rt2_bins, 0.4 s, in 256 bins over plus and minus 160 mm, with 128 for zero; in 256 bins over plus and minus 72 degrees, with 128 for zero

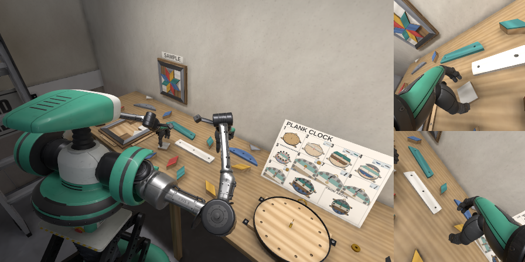R 399 -426 181, -1 0 -100, 100 2 -1, 65, tips 15 7 125, 24 87 125, 6 87 125, -10 40 66, -22 40 59. L 492 -92 52, 0 0 -100, -100 -2 0, 67, tips 15 -6 124, 24 -88 126, 6 -88 125, -10 -40 66, -21 -39 59. Base. Camera -338 -543 764, 79 24 -57, 31 -95 2

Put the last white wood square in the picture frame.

0 128 128 128 128 128 128 82 128 128 128 128 128 128 128 128 128 128 128 128 128 128 128 127 128 115 127 129 129 78 128 128 128 128 128 128 128 128 128 128 128 128 128 128 128 128 128 128
